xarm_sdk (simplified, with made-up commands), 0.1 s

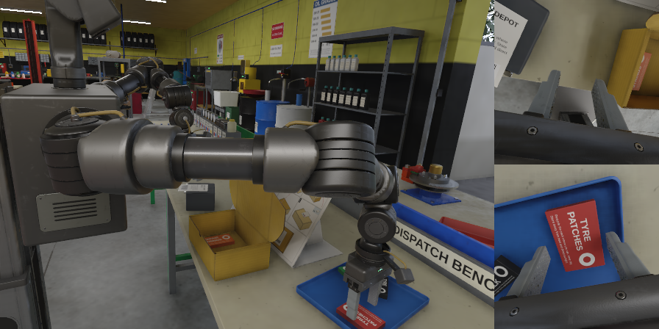R 595 -384 840, 1 0 -100, -98 -18 -1, 69. L 412 250 962, 20 -21 -96, -5 -98 21, 40. Base. Camera 78 -797 1327, 44 86 -28, 90 -44 5
right.set_servo_cartesian([595.4, -383.5, 839.9, -179.6, 0.0, -79.5])
right.set_gripper_position(533)
left.set_servo_cartesian([411.9, 250.2, 961.6, 167.9, -12.0, -0.3])
left.set_gripper_position(308)
base.move(0.0, 0.0, 0.0)

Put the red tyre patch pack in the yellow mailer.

right.set_servo_cartesian([595.5, -383.4, 823.3, -179.5, 0.0, -79.5])
left.set_servo_cartesian([411.7, 250.4, 961.6, 167.8, -12.1, -0.3])
